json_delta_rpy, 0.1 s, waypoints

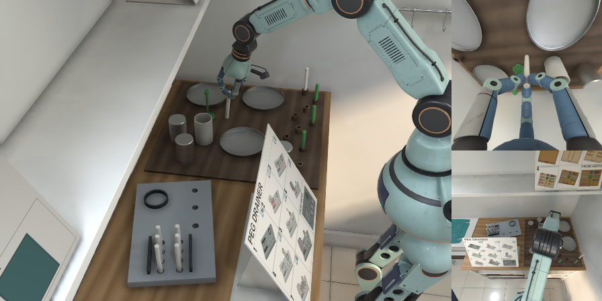R 585 -205 154, 25 -8 -97, 61 78 9, 6, tips 0 -10 145, 9 5 146, -11 6 146. Base. Camera 318 1270 1148, 15 -76 -64, -98 -17 -2

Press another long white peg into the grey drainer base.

{"arm": {"position": {"x": 2.3, "y": 32.8, "z": 1.6}, "rotation": {"roll": 0.7, "pitch": 0.1, "yaw": 2.0}, "grip": 0.00, "thumb": {"thumb_x": -1.0, "thumb_y": 10.1, "thumb_z": -5.1}, "index": {"index_x": -14.1, "index_y": -6.0, "index_z": -8.1}, "middle": {"middle_x": 17.0, "middle_y": -9.0, "middle_z": -10.1}}, "base": {"forward": 0.0, "left": -0.2, "turn_left": 0.0}}
